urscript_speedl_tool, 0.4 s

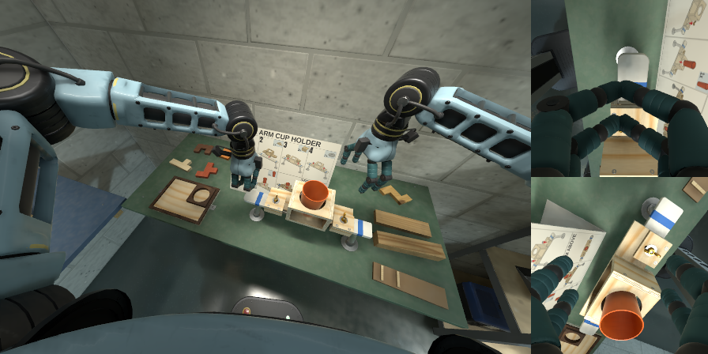R 256 374 309, 0 100 0, 20 0 -98, 85, tips 19 -50 131, 19 51 131, -19 50 131, -19 -50 131. L -56 444 326, 0 100 0, 32 0 95, 0, tips 19 5 127, 19 -4 125, -19 -4 126, -19 5 126. Base. Camera 696, 0 79 62, 100 0 0

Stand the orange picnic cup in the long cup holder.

halt
